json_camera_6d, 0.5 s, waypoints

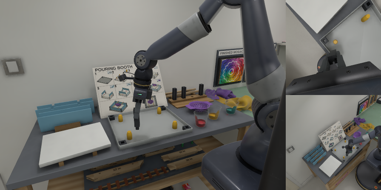R -26 78 703, -16 93 33, 4 -33 94, 22. Base. Camera 443, -4 -94 -34
{"arm": {"position": [-0.026, 0.078, 0.703], "rotation": [-0.986, -0.167, -0.020, 0.037, -0.333, 0.942], "gripper": 0.022}, "base": [0.000, 0.000, 0.000]}

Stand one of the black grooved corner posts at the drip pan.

{"arm": {"position": [-0.082, 0.100, 0.675], "rotation": [-0.938, -0.056, -0.341, -0.308, -0.307, 0.900], "gripper": 0.000}, "base": [0.000, 0.000, 0.000]}
